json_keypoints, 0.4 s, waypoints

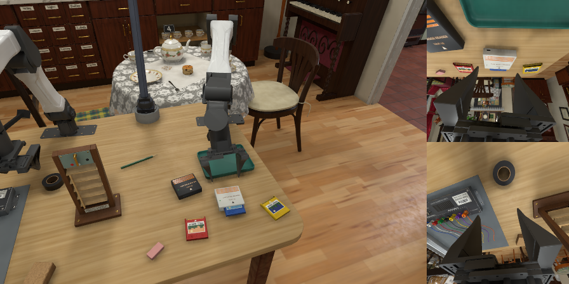R 399 -297 127, 3 -2 -100, -5 100 -2, 75. L 448 246 67, 55 8 -83, 2 99 11, 75. Camera 987 123 630, -77 12 -62, 15 99 1
{"right": {"points": [395.2, -294.7, 246.7, 401.9, -344.5, 127.8, 396.8, -249.7, 125.7]}, "left": {"points": [382.7, 236.1, 166.5, 449.1, 293.1, 71.6, 447.6, 198.6, 61.4]}}

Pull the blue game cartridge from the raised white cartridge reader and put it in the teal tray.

{"left": {"points": [394.4, 236.8, 133.6, 459.9, 293.8, 38.2, 465.0, 199.2, 32.3]}}
